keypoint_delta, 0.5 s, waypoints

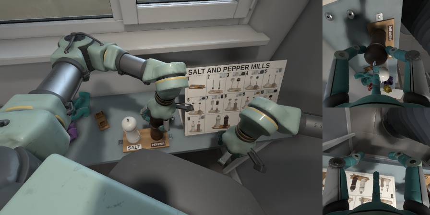R 239 524 196, 0 100 0, -97 0 22, 63, tips 0 -40 147, 34 20 147, -34 20 146. L -16 472 304, -17 98 12, 43 18 -89, 49, tips 0 32 146, 29 -17 146, -28 -16 146. Base. Head 21 52. Camera 612, 0 79 61, 100 0 0

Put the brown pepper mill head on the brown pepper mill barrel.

R500500500499501502499500501t500499500i500500500m500500500 L499507499495498515507503490t500488496i485510494m514510495 B500500500 E498500
